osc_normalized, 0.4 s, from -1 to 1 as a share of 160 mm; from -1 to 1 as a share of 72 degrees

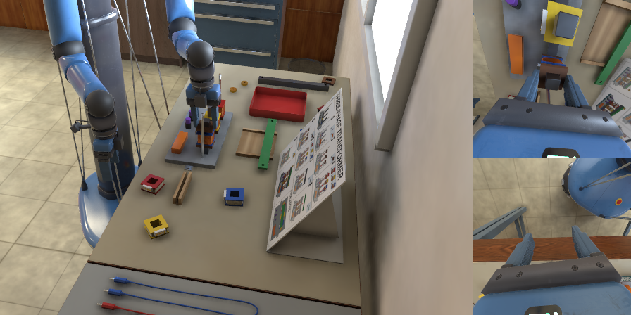R 315 -301 798, 0 0 -100, -63 78 0, 75. L 462 -39 900, 8 2 -100, 86 50 8, 49. Base. Camera 1268 -906 1672, -49 63 -61, 77 64 4

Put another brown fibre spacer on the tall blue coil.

[0.000, 0.000, 0.000, 0.000, 0.000, 0.000, -0.60, -0.002, -0.004, -0.047, 0.001, 0.001, 0.000, -0.37, 0.000, 0.000, 0.000]
